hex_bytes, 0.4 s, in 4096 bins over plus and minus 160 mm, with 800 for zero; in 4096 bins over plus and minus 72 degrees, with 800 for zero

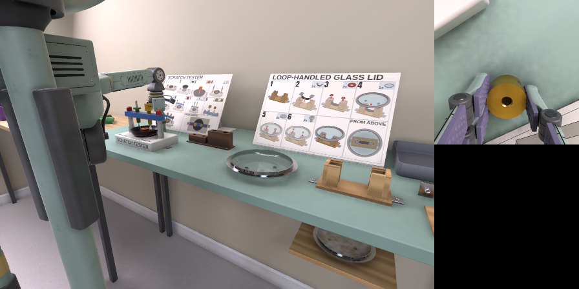R -282 253 1056, 0 100 1, -43 -1 90, 35. Base. Camera 274, 0 31 95, 100 2 0

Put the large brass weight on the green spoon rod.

8018007CF800800800C76800800800
